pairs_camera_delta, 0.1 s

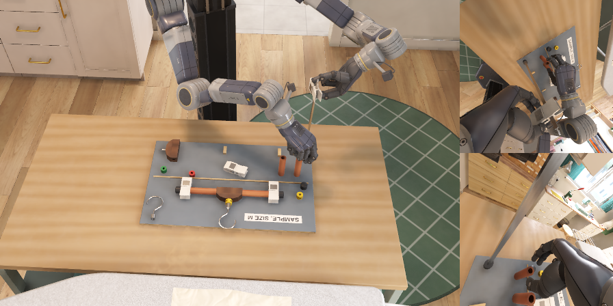R 213 6 1517, 0 65 76, 87 38 -32, 34, tips 15 22 124, 23 71 126, 6 71 126, -10 40 66, -22 39 59. L 249 -196 1452, -99 11 -6, -2 -67 -74, 24, tips 15 -27 124, 24 -65 125, 5 -66 125, -10 -43 56, -22 -41 51. Base. Camera 1266, 0 -65 -76

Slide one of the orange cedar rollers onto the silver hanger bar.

R: position x=+1 y=+5 z=+7 grip=+1 thumb thumb_x=+0 thumb_y=+0 thumb_z=+0 index index_x=+0 index_y=+0 index_z=+0 middle middle_x=+0 middle_y=+0 middle_z=+0 ring ring_x=+0 ring_y=+0 ring_z=+0 little little_x=+0 little_y=+0 little_z=+0 | L: position x=+0 y=+0 z=+0 grip=-15 thumb thumb_x=+2 thumb_y=-23 thumb_z=-7 index index_x=-1 index_y=+11 index_z=-4 middle middle_x=+0 middle_y=+12 middle_z=-4 ring ring_x=+0 ring_y=+0 ring_z=+0 little little_x=+1 little_y=+0 little_z=+1 | base forward=+0 left=+0 turn_left=+0.0
